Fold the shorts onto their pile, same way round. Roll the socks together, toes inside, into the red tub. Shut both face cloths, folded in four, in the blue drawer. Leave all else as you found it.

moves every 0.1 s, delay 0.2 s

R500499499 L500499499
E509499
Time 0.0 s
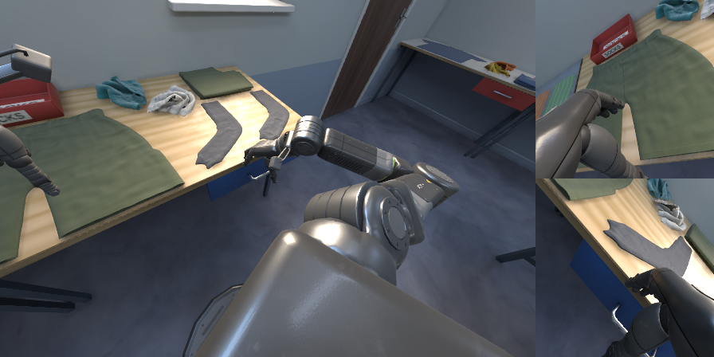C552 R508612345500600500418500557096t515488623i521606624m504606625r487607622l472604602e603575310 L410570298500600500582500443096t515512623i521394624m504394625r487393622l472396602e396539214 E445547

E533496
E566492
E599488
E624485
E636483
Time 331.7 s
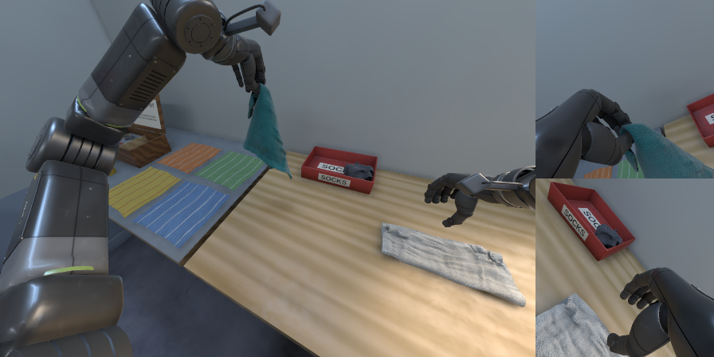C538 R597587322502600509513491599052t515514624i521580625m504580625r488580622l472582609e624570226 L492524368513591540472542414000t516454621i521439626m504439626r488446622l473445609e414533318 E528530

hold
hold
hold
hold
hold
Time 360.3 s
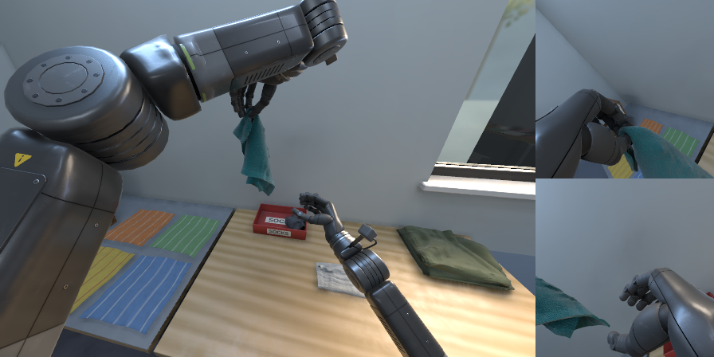C527 R523577361412490547548477585046t515517624i521577625m504578625r488577622l472580609e588627258 L489514368469591529565542437000t514455621i520440626m503440626r488448622l473446609e456506299 E509526

R489506516511492501500t499495501i500502501m500500501
R489505517511492501500
R489505516510493501500i500503500m500501500
R487501511507496501500
R484497506
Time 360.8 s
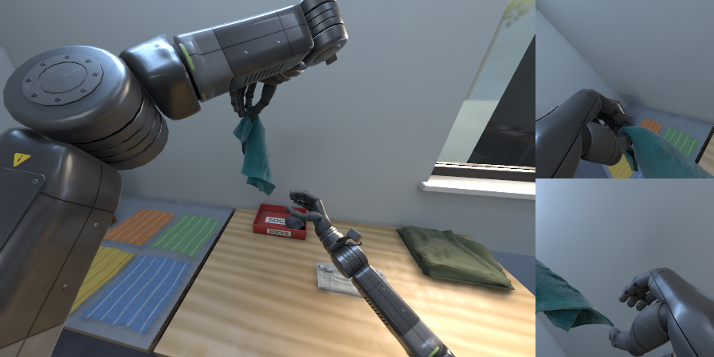C527 R518581370407481532537461585042t515519624i521576626m504576626r488577622l472579609e589621267 L489514368469591529565542437000t514455621i520440626m503440626r488448622l473446609e456506299 E509526

R482495503
R482495504
R483495504
R483495504
R483496504
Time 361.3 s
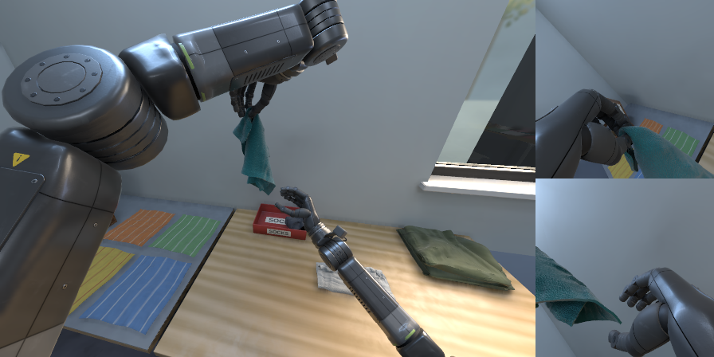C527 R510580373407479528535458584043t514518624i521576625m504576625r488577622l472579609e583619273 L489514368469591529565542437000t514455621i520440626m503440626r488448622l473446609e456506299 E509526

R483495504
R483495504
R484495503
R490496502
R496497500
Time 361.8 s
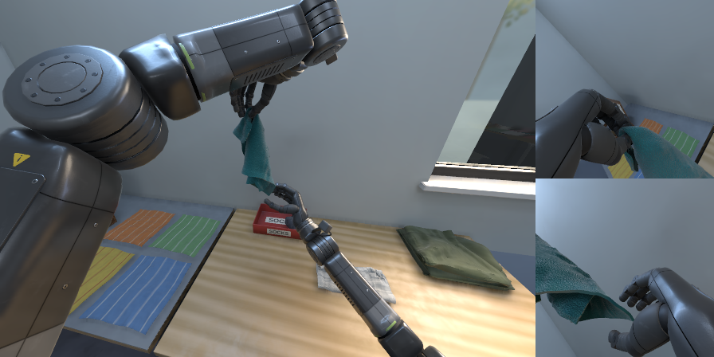C527 R502578376406479529535458584043t514518624i521576625m504576625r488577622l472579609e575618277 L489514368469591529565542437000t514455621i520440626m503440626r488448622l473446609e456506299 E509526

hold
hold
hold
hold
L499499499
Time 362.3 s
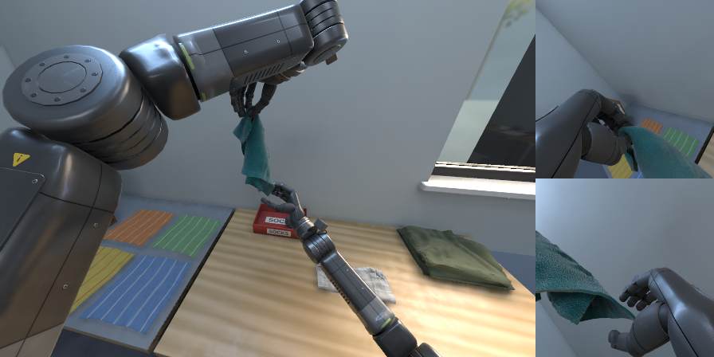C527 R500577376407479529535458584043t514518624i521576625m504576625r488577622l472579609e573618278 L489514368469591529565542437000t514455621i520440626m503440626r488448622l473446609e456506299 E509526

R500499498
hold
hold
R500499499
hold
hold
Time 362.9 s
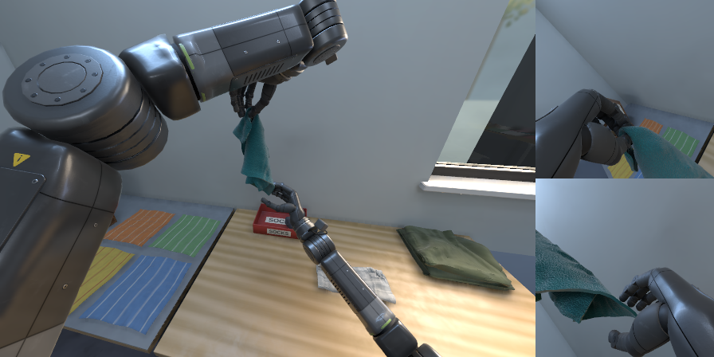C527 R500578376407479529535458584043t514518624i521576625m504576625r488577622l472579609e573618278 L489514368470591529565542437000t514455621i520440626m503440626r488448622l473446609e456506299 E509526

hold
hold
hold
hold
hold
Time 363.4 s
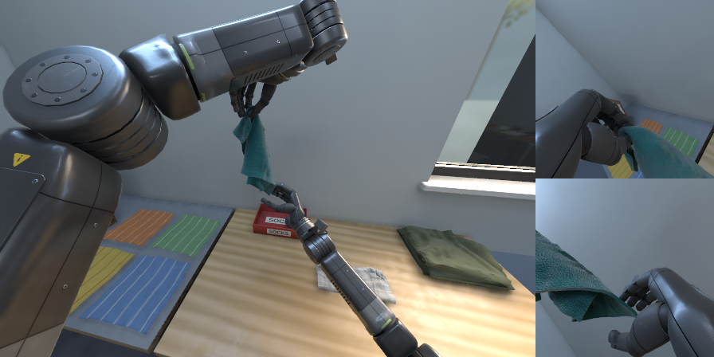C527 R500578376407479529535458584043t514518624i521576625m504576625r488577622l472579609e573618278 L489514368470591529565542437000t514455621i520440626m503440626r488448622l473446609e456506299 E509526

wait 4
Rt501502500i500499500m500499500r500498500l500499500
Rt501503500r500497500l500497500
R500498499t500501500r500499500l501500500
Rt500503500i500498500r500499500l500498500
Rt501509498i500495499m500498499r500499500l500499500
